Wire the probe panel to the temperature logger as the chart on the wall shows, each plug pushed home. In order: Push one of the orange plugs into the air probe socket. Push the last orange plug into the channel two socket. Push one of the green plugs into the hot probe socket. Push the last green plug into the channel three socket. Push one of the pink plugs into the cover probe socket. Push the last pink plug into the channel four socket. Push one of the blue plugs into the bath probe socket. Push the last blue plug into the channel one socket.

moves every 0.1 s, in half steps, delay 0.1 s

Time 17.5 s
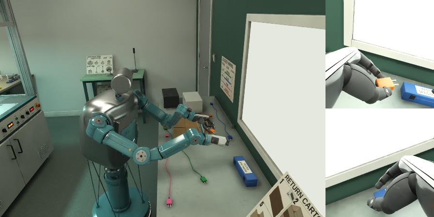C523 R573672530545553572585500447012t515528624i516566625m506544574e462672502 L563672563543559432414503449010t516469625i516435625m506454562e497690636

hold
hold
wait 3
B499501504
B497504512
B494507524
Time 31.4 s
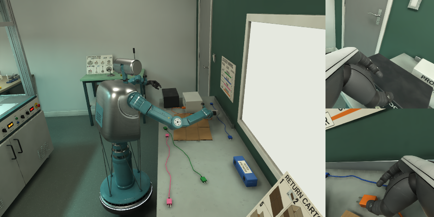C523 R593711700494554584600500507021t515522624i515572625m506544574e509686621 L481671785573557463454500411022t515479624i515428625m507457574e368675786

R500530518
R500518509
hold
hold
Ri500501501
Rt498500501
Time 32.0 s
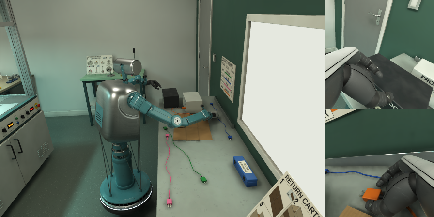C523 R593714702495554584600499507021t516521624i515571625m506544574e509686624 L480671785573557463454500411022t515479624i515428625m507457574e368675786

R498506501e508492489
Ri499502500e514484479
Rt497499500e516480478
Re515478481
Re514476484
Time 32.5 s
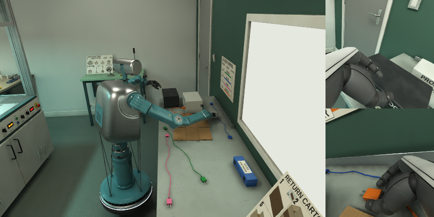C523 R593714703495554584600499507021t516522625i515572626m506544574e512682620 L480671785573557463454500411022t515479624i515428625m507457574e368675786

Rt497499500e515476485
Re514476488
Rt496499500e513476491
Re512474493
Re512476493
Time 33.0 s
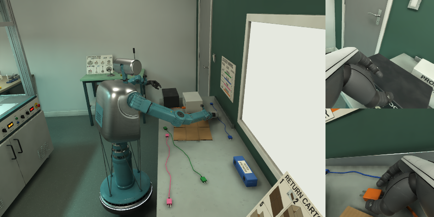C523 R593714703495554584600499507021t516522625i515572626m506544574e516675617 L480671785573557463454500411022t515479624i515428625m507457574e368675786

Rt496498500e511480494
hold
hold
hold
Rt498505500i500495500 Lt500496500i500503500
Rt499505500i500494500 Lt500495500
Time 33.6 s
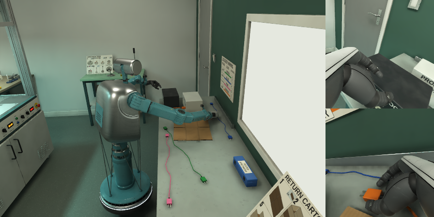C523 R593714703495554584600499506021t516522625i515572626m506544574e517672616 L480671785573557463454500411021t515478624i515428625m507457574e368675786

Rt499506500 Li500503500
Rt499507500i500494500 Lt500497500i500503500
Rt499506500i500494500 Lt500499500i500500501
R497508499499500503500t499506499i500493499 Lt501491498i501509498m500500499
Rt499502499i500496499 Lt500499500i500502500m499500500
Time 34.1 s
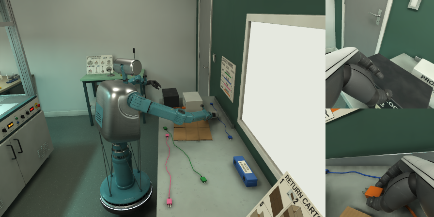C523 R594714703495554584600499506011t516529625i515566626m506544574e517672616 L480671785573557463454500411009t515470624i516435625m507457574e368675786

R497508499t500512496i502486496m500500499 Lt501493498i501508498m500500499
Rt501524491i504475490m500500497 Lt499503501i499497501m500500501
Rt503535485i506465483 Li499498501
R497500499m500500497 L507500496
R499486494t502533486m500500497 L521500484500504500500
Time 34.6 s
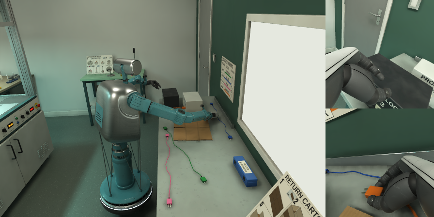C523 R593714703495554584600500506008t516531624i516564625m506544571e517672616 L481671785573557463454500411011t515472624i515434626m506457574e368675786

R496472488500502500500t503531486i506468485m500500497 L534500475500506500500t500501500
R488466482500504500500t502524491i504475490m500500497 L540500469500506500500
R478470480500504500500t501517495i503482494m500500497 L543500466499508498500
R469476480501506502500t501515496i503483495m500500497 L545502465499508498500
R456484476501510502500m500500497 L554502460499510498500
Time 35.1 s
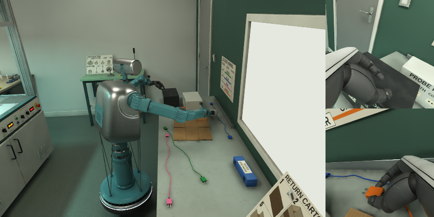C523 R589707698498554584600500503009t516530624i515564625m507544567e519666605 L492671776571557457449500414012t515472624i515433626m506457574e382681786

R445492468500512500500t502518494i503482494m500500497 L562500455499510498500
R436496464500514500500m500500497 L569500447499510498500
R427500462500516500500t502521493i503479493m500501498 L575502442500512500500
R420502461500516500500t503524491i504475490 L579502440500514500500
R418504462500516500500t503528489i505472488 L581500439499514498500
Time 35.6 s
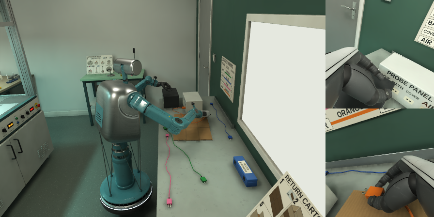C523 R570706687511555583599500487009t516530624i515564625m507545563e508678587 L513672760565556449438499421012t515472624i515433626m507457574e404686781

R418504462502516499500t504531487i506470486 L581500439498512496500
R419506464500516500500t504533485i507467484 L579502440499512498500e576494468
R419506464500516500500 L579502440499514498500e573488468
R418508465500516500500 L581500439499514498500e572486464
R417508463501514502500 L581502439499512498500
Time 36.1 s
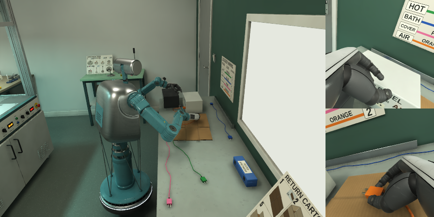C523 R551706678523554581596499473008t517531624i515564625m507545563e496683576 L532672745559555441429499429012t515473624i515433626m507457574e425684772

R418508462499514503500 L582502441499512498500
R425508465498514501500 L578500442499512498500
R432508470500514500500 L571500446499512498500
R444506476501510502500e476506485 L559502457499510498500
R457506482499508503500e486504491 L545502469499506498500
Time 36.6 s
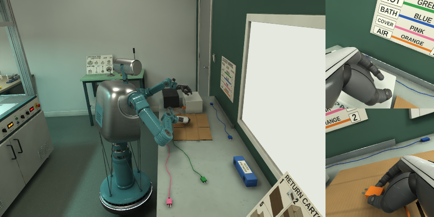C523 R533707668533553578592500461008t517531624i515564625m507545563e488686569 L551672730552554434422500438012t515473624i515433626m506457574e442678760

R475506491 L527500483499502498500
R489504497t502525490i505473489m500501499 L510500493
Rt501518494i504480493 L502502499
R498502501t501515496i503484495
hold
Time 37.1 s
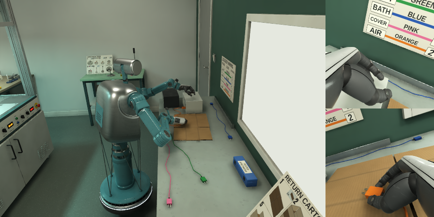C523 R529708667534554577591500459010t516530624i516564626m507546562e487686568 L555672727552553433421500439012t515473624i515433626m507457574e444676757

B500501499
B499505497
B499510495
B498515492
L499500503 B498520490
